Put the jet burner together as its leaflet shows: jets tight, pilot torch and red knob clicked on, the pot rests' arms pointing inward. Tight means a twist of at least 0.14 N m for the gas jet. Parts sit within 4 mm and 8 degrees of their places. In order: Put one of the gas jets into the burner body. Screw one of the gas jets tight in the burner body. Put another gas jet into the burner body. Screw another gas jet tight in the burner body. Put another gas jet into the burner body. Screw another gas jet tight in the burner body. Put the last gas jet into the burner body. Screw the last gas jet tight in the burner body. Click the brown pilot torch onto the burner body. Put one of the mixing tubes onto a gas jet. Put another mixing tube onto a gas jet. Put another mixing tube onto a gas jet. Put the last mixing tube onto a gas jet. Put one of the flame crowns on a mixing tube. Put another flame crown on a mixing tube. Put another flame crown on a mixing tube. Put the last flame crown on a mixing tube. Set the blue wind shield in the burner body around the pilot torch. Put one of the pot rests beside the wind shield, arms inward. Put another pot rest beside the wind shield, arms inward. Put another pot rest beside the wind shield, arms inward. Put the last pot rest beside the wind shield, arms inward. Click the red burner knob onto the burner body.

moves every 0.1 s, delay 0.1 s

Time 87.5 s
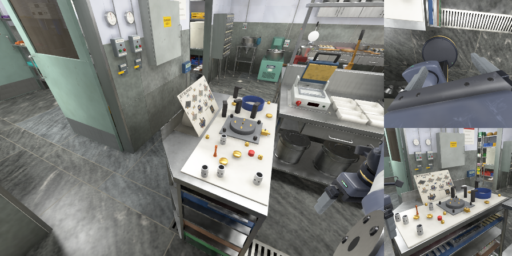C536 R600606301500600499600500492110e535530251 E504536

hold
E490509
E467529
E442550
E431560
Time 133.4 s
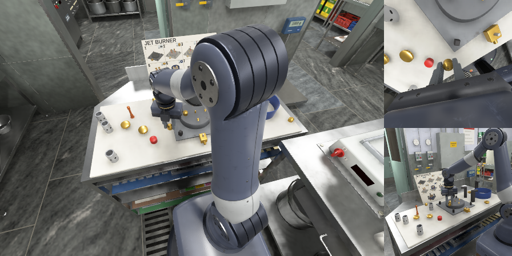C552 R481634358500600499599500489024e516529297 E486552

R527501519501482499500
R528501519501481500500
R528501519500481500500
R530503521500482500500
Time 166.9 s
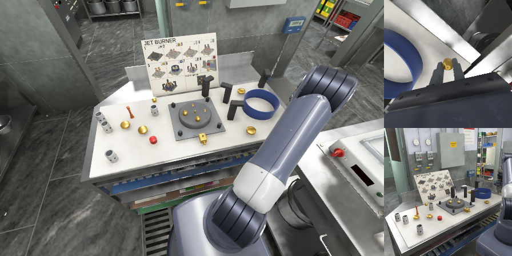C552 R629647384500600500592500462024e578560325 E486552

R469454501500493500500
R461461502500488500500
R456468503500484500500
R454477503500482500500
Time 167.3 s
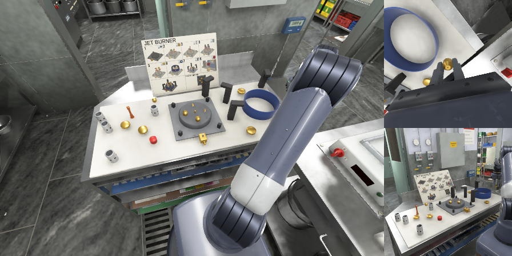C552 R615629385500600500597500475024e568549320 E486552

R456483502500481500500
R455487502500481501500
R456490503500481501500
R458494503500482500500
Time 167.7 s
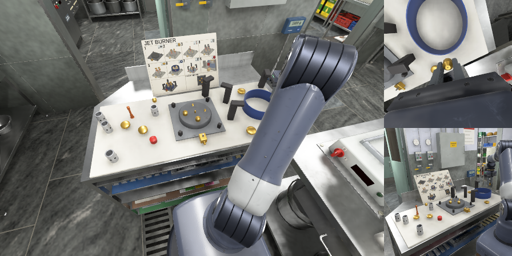C552 R595622387500600500600500503024e557541316 E486552

R458496502500482500500
R459497502500481500500
R459498503500481500500
R458499503500481501500
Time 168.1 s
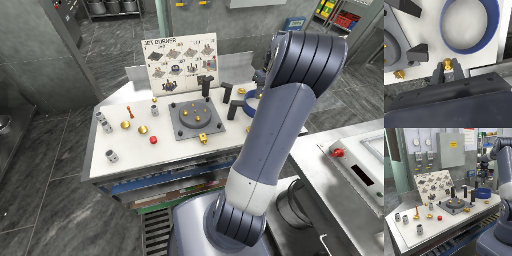C552 R577621389501600500595500531024e549537314 E486552

R459500502500482501500
R459501502500482500500
R458502502500481500500
R457504503500481500500
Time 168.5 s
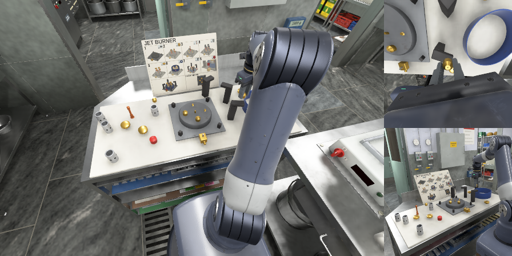C552 R559621390501600499582500557024e541535313 E486552

R456506503500482501500
R454508503500482501500
R453512502501482500500
R452519502501482500500
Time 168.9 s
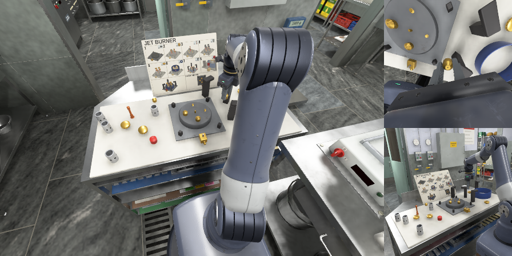C552 R539624392500600500563500577024e535535314 E486552

R454525502500484501500
R466530502500491501500
R477533501
R490525500
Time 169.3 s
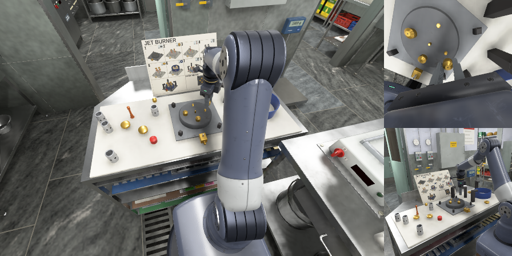C552 R522637394500600500548500588024e528538318 E486552

R496517500500500500500
hold
R501501499
R501499499
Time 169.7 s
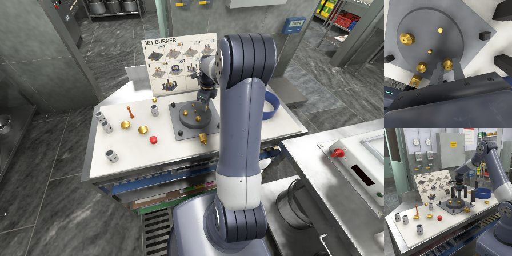C552 R520643394500600500547500588024e526541322 E486552

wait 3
R501499499
R502499499
hold
hold
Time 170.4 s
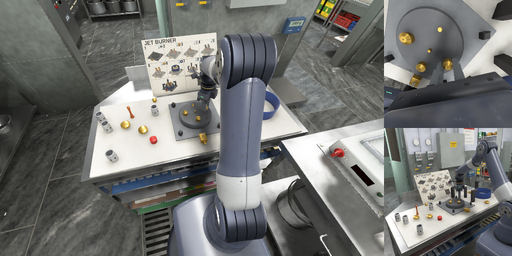C552 R520643394500600500548500588024e526541322 E486552

hold
R500500500
R500501500
R500503499
R500504499
R500505499
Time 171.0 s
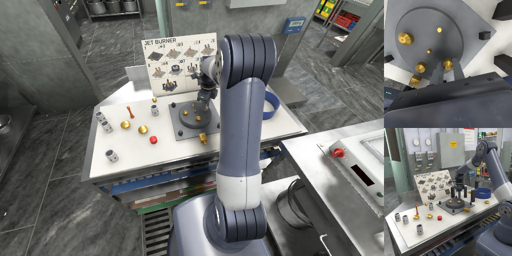C552 R520644394500600500548500588024e526541322 E486552

R501505499
R501505499
R501504499
hold
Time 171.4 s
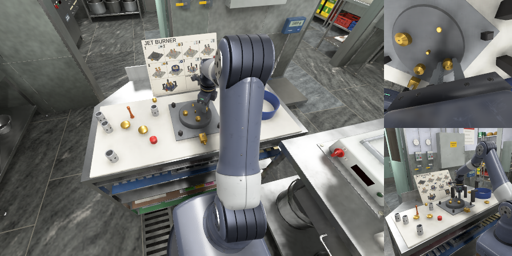C552 R520646394500600500548500588024e526542323 E486552

hold
R500502499500521500500
R500502499500543500500
R500502499500551500500
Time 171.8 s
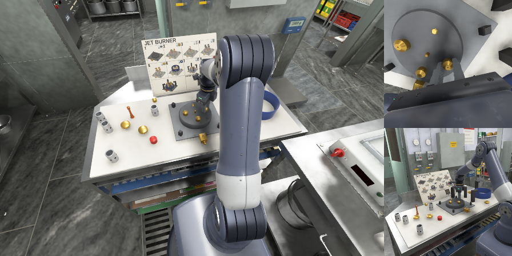C552 R520646394500600500565500576024e526542323 E486552

R501502499500552500500
R501502500500552500500
R501502500499552501500
R501502500500551501500
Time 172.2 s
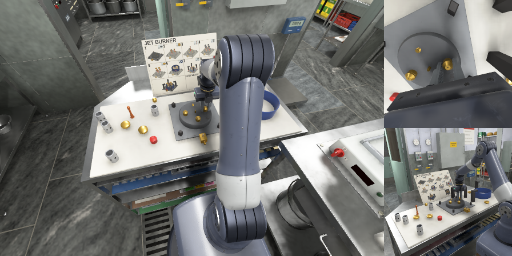C552 R520646394500600500600500508024e526541323 E486552

R501501500500551500500
R501501500500552500500
R501501500500552500500
R502501500500552500500
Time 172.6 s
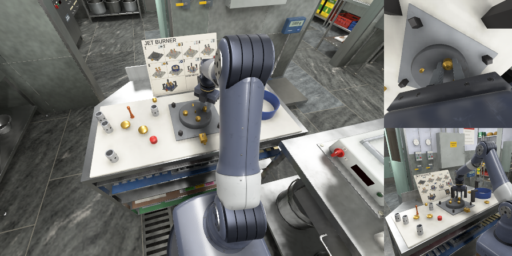C552 R520646394500600500577500436024e526541323 E486552

R502501499500552501500
R502501499499552501500
R502501499499552500500
R502500499499551500500
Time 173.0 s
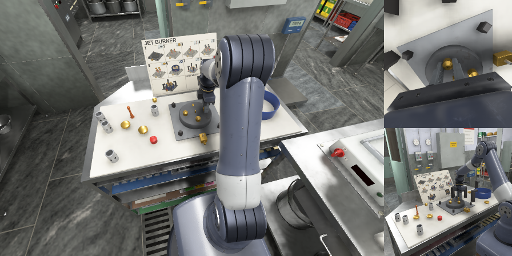C552 R520646394499600500509500400024e526541323 E486552

R502500499499551500500
R502500499499552500500
R502500498499552500500
R502500498499551500500
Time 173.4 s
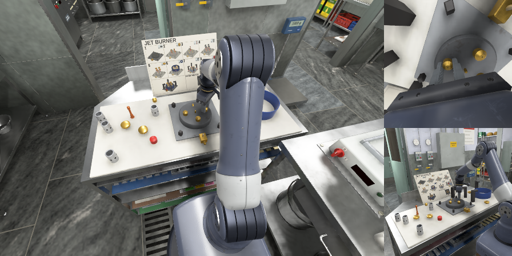C552 R520646394500600501438500422024e526541323 E486552

R502500498499549500510
R502500498499530500509
R501499499499511501500
hold
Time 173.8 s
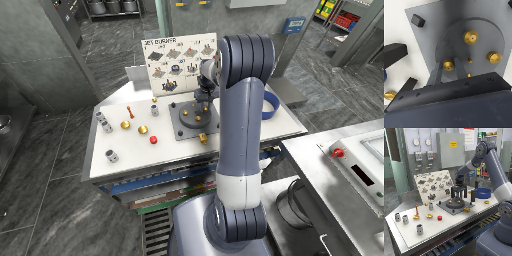C552 R520646394500600500406500467033e526541323 E486552

R500500499500496500500
R500500499501477500500
R501499499501457500500
R501499499500447500500
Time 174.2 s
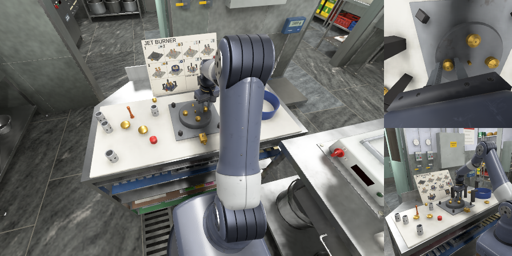C552 R520647394500600500416500446033e526542323 E486552

R500499499500446499500
R500500500501446500500
R500499500501445500500
R501499499500445500500
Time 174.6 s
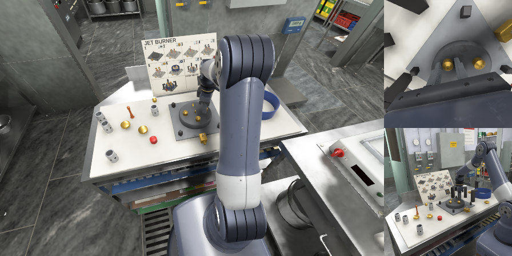C552 R520647394500600500482500402033e526542323 E486552

R501499499500445500500
R501500499501446500500
R500500499501446500500
R500499499500446500500
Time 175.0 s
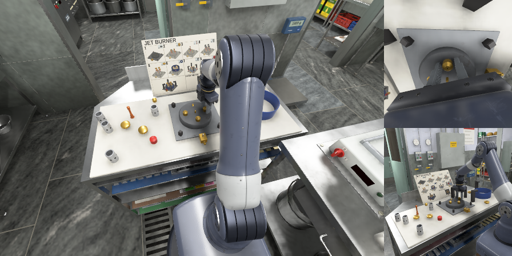C552 R520647394500600500561500421033e526542323 E486552

R500499500500446500500
R501500500501445500500
R501500499501445500500
R501499499500445499500
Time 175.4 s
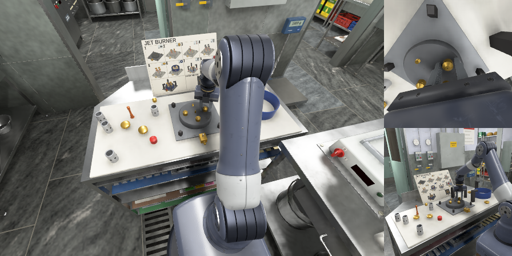C552 R520647394500600500600500490033e526542323 E486552

R500499499500445499500
R500499499500446500500
R500499499501446500500
R501499500501446500500
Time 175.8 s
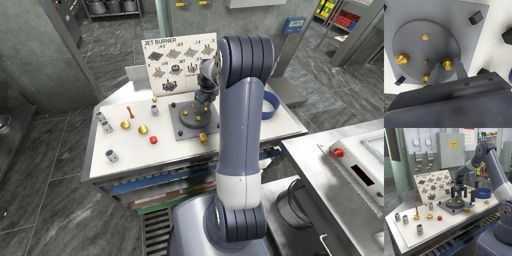C552 R520646394500600499574500567033e526542323 E486552

R501500499500445500500
R501500499500445500500
R500499500501446500500
R500499500501446500500
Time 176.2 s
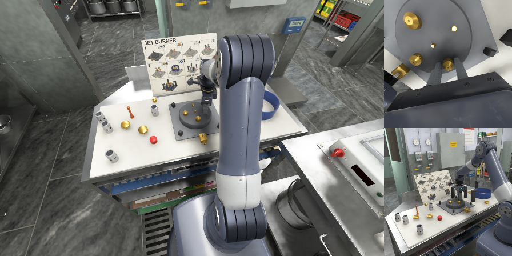C552 R520647394500600500501500600033e526542323 E486552

R500499499501446500500
R500500499501446500500
R501500499501445499500
R501500499500445499500
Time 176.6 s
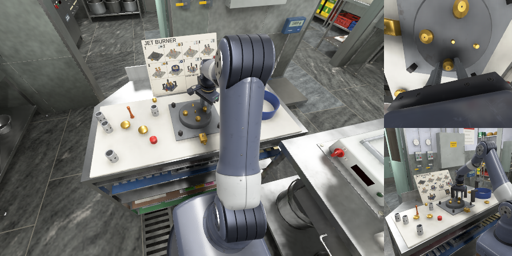C552 R520647394500600500427500569033e526541323 E486552

R500499499500449500500
R500499499500468500500
hold
hold
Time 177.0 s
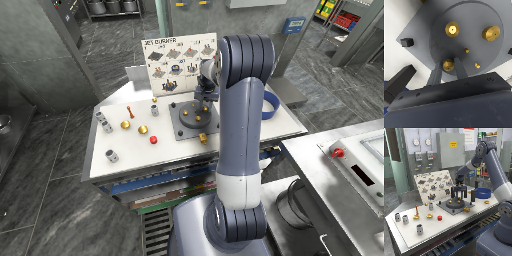C552 R520647394500600500401500516033e526542323 E486552

R501499500500500500467
hold
hold
R501500499
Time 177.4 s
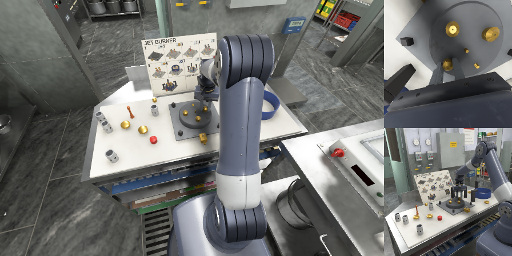C552 R520646394500600500401500515024e526542323 E486552

hold
hold
R501500499500523500500
R501500499500547500500
R501500499500554500500
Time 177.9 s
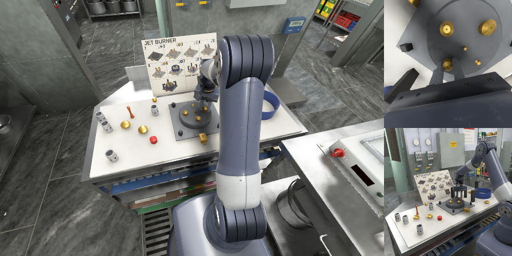C552 R520646394500600500408500539024e526542323 E486552

R501500499500554500500
R501500499500555500500
R501500499500555501500
R501500499500554501500
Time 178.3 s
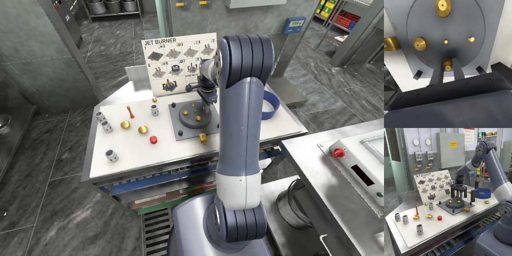C552 R520646394501600500465500594024e526542323 E486552

R501500499500555500500
R501500499499554500500
R501500499499554500500
R501500499500555500500
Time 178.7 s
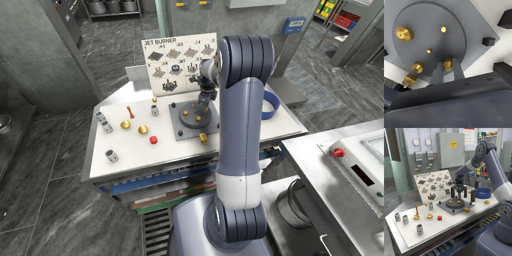C552 R520647394500600500546500589024e526542323 E486552

R501500499500555501500
R501500499499555501500
R501500499499554500500
R501500499499554500500
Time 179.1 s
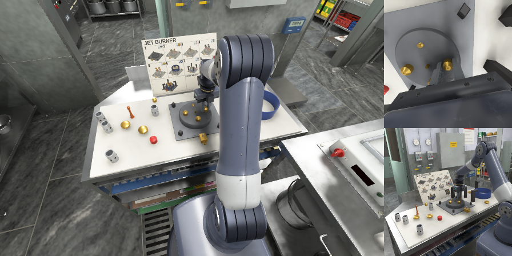C552 R520647394500600500597500526024e526542323 E486552

R501500499500554501500
R501500499500555501500
R501500499500555500500
R501500499500555500500
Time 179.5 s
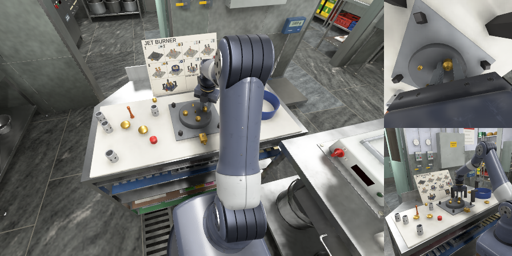C552 R520647394500600500585500447024e526542323 E486552

R501500499500555501500
R501500499500555501500
R501500499500555500500
R501500499499555500500
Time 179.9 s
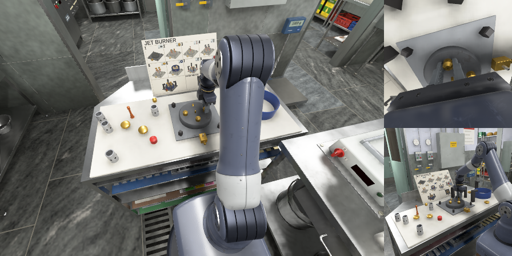C552 R520647394500600500517500401024e526542323 E486552

R501500499499554500500
R501500499500555500500
R501500499500554500500
R501500499499554500500
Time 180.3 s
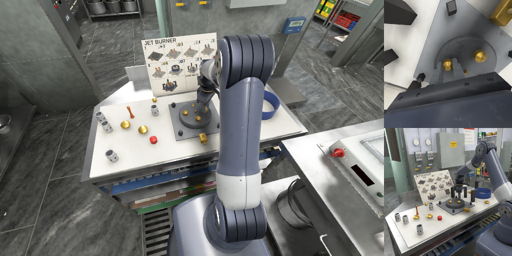C552 R520647394500600500440500420024e526542323 E486552

R501500499499551500510
R501500499500531501509
R501499499500512501500
R500499499500502500500
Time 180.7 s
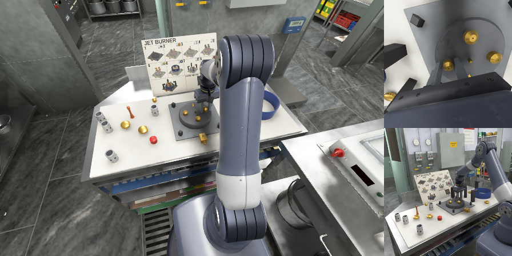C552 R520647394500600500405500468033e526542323 E486552

R500499500500496500500
R500499500500476500500
R501499499501456500500
R500500499501447500500
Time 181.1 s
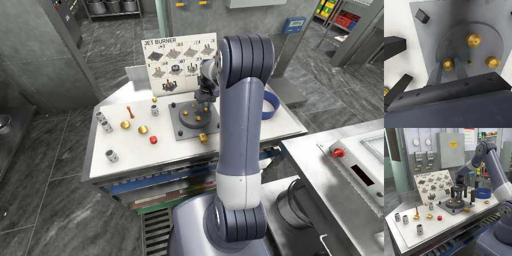C552 R520647394500600500416500446033e526542323 E486552

R500499499500446500500
R500499499500445500500
R501499499501446500500
R501500499501446500500
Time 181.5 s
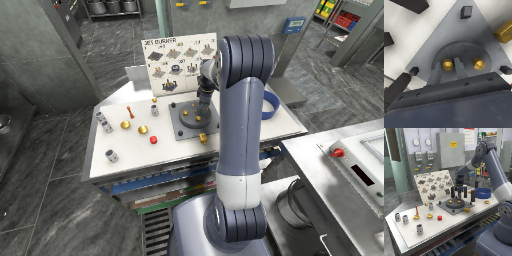C552 R520647394500600500483500401033e526542323 E486552

R501500500501446500500
R500500500500446500500
R500499499500446499500
R500499499501446500500
